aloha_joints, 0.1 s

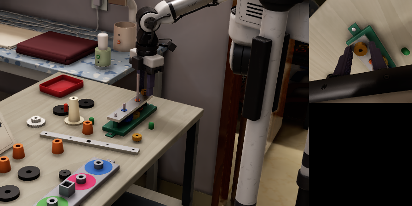R joints 65 110 -103 125 -80 68 152, 634 -31 69, 1 0 -100, -99 10 -1, 34. Torso joints 623. Base. Camera -397 1015 716, 62 -66 -43, -71 -70 4
[1.126, 1.924, -1.796, 2.185, -1.400, 1.185, 2.660, 0.31, 0.623, 0.000, 0.000, 0.000]

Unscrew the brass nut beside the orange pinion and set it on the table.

[1.126, 1.923, -1.796, 2.185, -1.400, 1.185, 2.658, 0.01, 0.623, 0.000, 0.000, 0.000]
